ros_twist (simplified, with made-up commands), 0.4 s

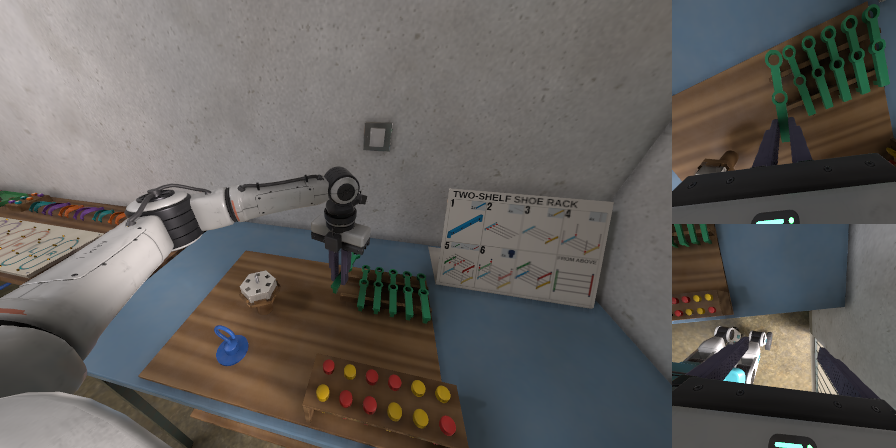R 310 -321 319, 0 0 -100, 0 -100 0, 128. L 525 214 113, 0 0 -100, -2 -100 0, 17. Base. Camera 150 39 552, 75 37 -55, 44 -90 0

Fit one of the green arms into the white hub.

right_twist: {linear: {x: 0.000, y: 0.000, z: 0.000}, angular: {x: 0.00, y: 0.00, z: 0.00}}
right_gripper: {position: 0.128}
left_twist: {linear: {x: -0.142, y: 0.181, z: 0.107}, angular: {x: 0.00, y: 0.00, z: -1.93}}
left_gripper: {position: 0.000}
cmd_vel: {linear: {x: 0.000, y: 0.000}, angular: {z: 0.000}}
